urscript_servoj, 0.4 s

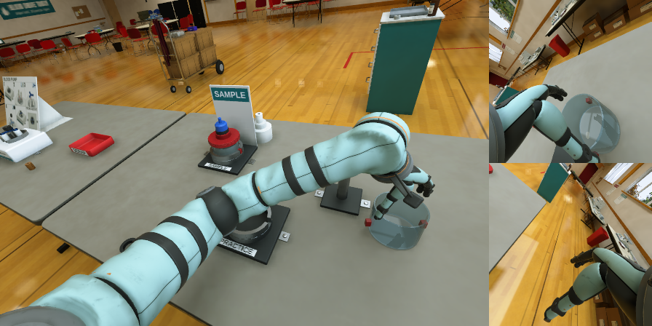R joints 31 80 18 115 108 -120 81, 490 -431 998, 0 0 -100, 97 -26 0, 81, tips 13 -10 103, 18 89 104, 3 90 105. L joints 76 30 -38 91 78 -99 56, 611 17 884, 0 0 -100, -84 54 0, 81, tips 13 21 98, 18 -99 98, 3 -100 99. Torso joints 148. Base. Head 35 25. Camera 206 52 1271, 61 52 -60, 56 -82 -15
servoj([0.5408, 1.3938, 0.3165, 2.0008, 1.8933, -2.0996, 1.4068]) # right
rq_move(0) # right
set_thumb([0.013, -0.010, 0.103]) # right
set_index([0.018, 0.089, 0.104]) # right
set_middle([0.003, 0.090, 0.105]) # right
servoj([1.3226, 0.5277, -0.6603, 1.5899, 1.3584, -1.7230, 0.9759]) # left
rq_move(0) # left
set_thumb([0.013, 0.021, 0.098]) # left
set_index([0.018, -0.099, 0.098]) # left
set_middle([0.003, -0.100, 0.099]) # left
set_torso([0.148])
set_base([0.000, 0.000, 0.0000])
set_head([0.6150, 0.4365])

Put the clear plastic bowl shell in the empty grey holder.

servoj([1.2940, 0.5232, -0.6691, 1.5925, 1.3243, -1.6925, 0.9601]) # left
set_base([0.000, 0.000, 0.0002])
